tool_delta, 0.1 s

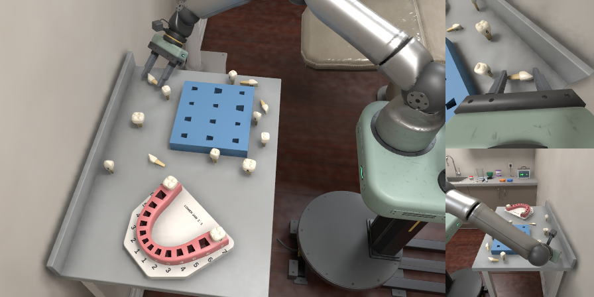R -212 877 871, -50 64 -58, -76 0 65, 55. Base. Camera 904, 0 82 57, 100 0 0

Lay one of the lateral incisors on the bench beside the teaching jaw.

R523499481500500500496 B500500500
